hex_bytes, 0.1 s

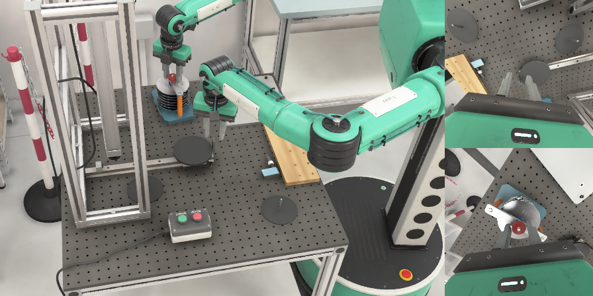R -112 1107 1407, 0 100 0, 90 0 -44, 35. L 22 1055 1098, 0 100 0, -97 0 23, 30. Base. Camera 1231, 3 71 70, 100 -4 0

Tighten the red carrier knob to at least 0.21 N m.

8027FB7FB800801568AF6800800800800800800B91800800800
